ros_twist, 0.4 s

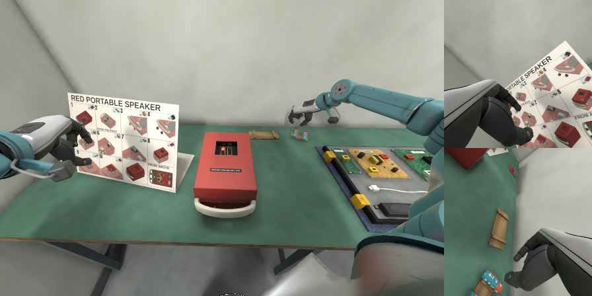R 534 -623 95, 17 -29 -94, 88 48 1, 14, tips 15 26 125, 15 67 125, 6 43 74. L 559 116 241, 41 -9 -91, -89 19 -42, 23, tips 15 -20 124, 15 -73 125, 6 -43 74. Base. Head -29 43. Camera 185 -40 483, 64 -35 -68, -48 -88 0

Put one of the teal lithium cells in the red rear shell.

right_twist: {linear: {x: 0.005, y: -0.067, z: -0.082}, angular: {x: -0.06, y: -0.01, z: 0.09}}
right_gripper: {position: 0.015}
right_thumb: {thumb_x: 0.000, thumb_y: 0.000, thumb_z: 0.000}
right_index: {index_x: 0.000, index_y: 0.000, index_z: 0.000}
right_middle: {middle_x: 0.000, middle_y: 0.000, middle_z: 0.000}
left_twist: {linear: {x: 0.000, y: 0.000, z: 0.000}, angular: {x: 0.00, y: 0.00, z: 0.00}}
left_gripper: {position: 0.023}
left_thumb: {thumb_x: 0.000, thumb_y: 0.000, thumb_z: 0.000}
left_index: {index_x: 0.000, index_y: 0.000, index_z: 0.000}
left_middle: {middle_x: 0.000, middle_y: 0.000, middle_z: 0.000}
cmd_vel: {linear: {x: 0.000, y: 0.000}, angular: {z: 0.000}}
head: {pan: 0.00, tilt: 0.00}
